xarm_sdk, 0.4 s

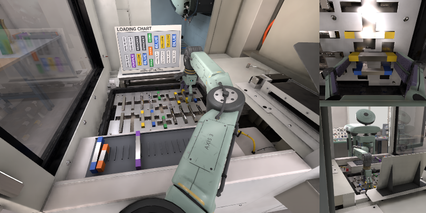R 852 -261 79, 0 0 -100, 100 0 0, 109. Base. Head -8 41. Camera 239 -12 542, 75 -10 -66, -14 -99 0
arm.set_servo_cartesian([852.1, -260.6, 79.1, 179.9, -0.1, 89.8])
arm.set_gripper_position(775)
base.move(0.0, 0.0, 0.0)
head.move(-7.8, 41.1)

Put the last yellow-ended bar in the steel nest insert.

arm.set_servo_cartesian([852.4, -260.5, 68.5, 180.0, -0.1, 90.3])
arm.set_gripper_position(707)
base.move(0.0, -0.1, 0.0)
